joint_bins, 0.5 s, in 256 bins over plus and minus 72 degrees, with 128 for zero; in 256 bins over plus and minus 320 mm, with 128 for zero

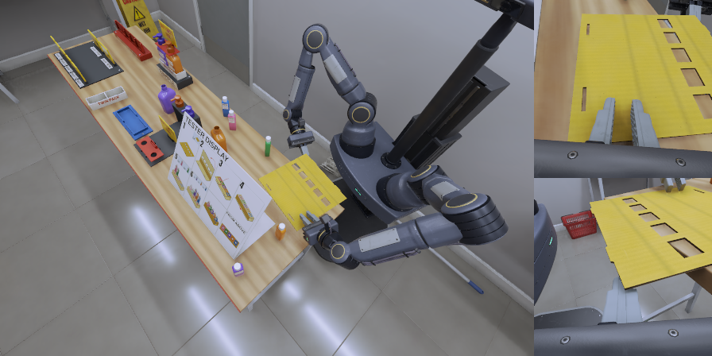R joints 46 38 11 125 45 55 19, 320 -151 -21, 10 93 -34, 99 -10 1, 0. L joints 15 40 6 100 41 55 51, 472 91 17, 0 -84 -54, -100 0 -1, 18. Torso joints 413. Base. Camera 782 328 841, -25 -46 -85, -91 41 5

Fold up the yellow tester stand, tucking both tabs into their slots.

115 100 132 127 128 137 157 0 128 129 128 128 128 127 127 41 128 128 128 128
